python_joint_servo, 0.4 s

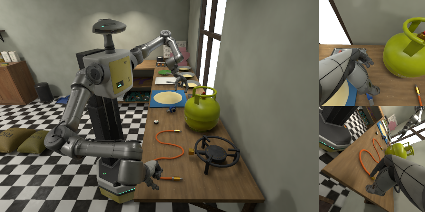R joints 24 61 -15 87 105 -82 -106, 596 -447 90, 38 13 -91, -32 95 0, 17, tips 15 27 134, 16 74 136, 7 47 80, -11 44 71. L joints 90 97 -102 135 -118 51 -54, 456 292 215, 11 -53 -84, -68 -65 33, 73, tips 11 -6 134, 26 -95 135, 7 -96 135, -11 -43 71. Torso joints 718. Base. Camera 816 -849 732, -38 79 -49, 90 43 -3
right.servo_j([0.417, 1.070, -0.254, 1.516, 1.824, -1.434, -1.842])
right.gripper.move(0.017)
right.move_thumb(0.015, 0.027, 0.134)
right.move_index(0.016, 0.074, 0.136)
right.move_middle(0.007, 0.047, 0.080)
right.move_ring(-0.011, 0.044, 0.071)
left.servo_j([1.574, 1.692, -1.783, 2.363, -2.057, 0.890, -0.945])
left.gripper.move(0.073)
left.move_thumb(0.011, -0.006, 0.134)
left.move_index(0.026, -0.095, 0.135)
left.move_middle(0.007, -0.096, 0.135)
left.move_ring(-0.011, -0.043, 0.071)
torso.move(0.718)
base.move(0.000, 0.000, 0.000)

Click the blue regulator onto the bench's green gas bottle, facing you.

right.servo_j([0.417, 1.070, -0.255, 1.516, 1.823, -1.434, -1.842])
left.servo_j([1.230, 1.719, -1.817, 2.408, -2.570, 0.647, -0.627])
left.move_ring(-0.011, -0.043, 0.072)
